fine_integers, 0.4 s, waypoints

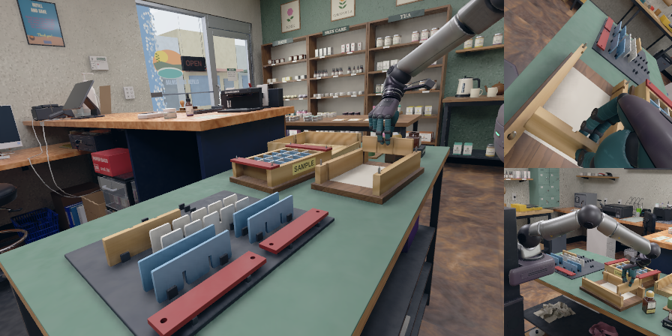R 412 -354 111, 1 2 -100, 12 99 2, 8, tips 15 35 124, 24 58 126, 6 58 125, -9 41 58, -20 38 55. Base. Camera 178 621 291, 62 -74 -26, -78 -63 -8
41239,-35419,11059,1892,31273,298,756,1472,3532,12405,2367,5766,12560,566,5810,12506,-950,4065,5798,-2034,3843,5549,0,0,0

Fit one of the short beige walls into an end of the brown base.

41356,-35439,10707,1909,31466,255,0,1608,4733,12059,2254,5144,12352,547,5337,12307,-966,4084,5749,-1971,3839,5589,-74,-2,-2
